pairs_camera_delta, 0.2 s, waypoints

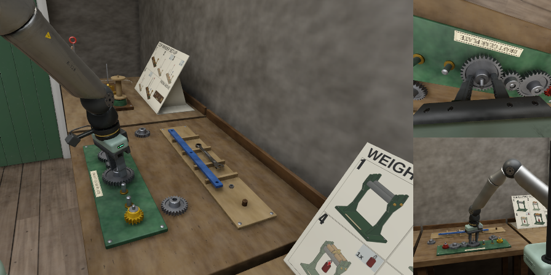R -251 91 809, 5 83 55, -72 -35 60, 37. Base. Camera 496, 7 -90 -44

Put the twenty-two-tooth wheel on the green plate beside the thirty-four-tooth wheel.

position x=+1 y=-19 z=-7 rotation rx=+0.2 ry=+0.7 rz=+0.4 | base forward=+0 left=+0 turn_left=+0.0
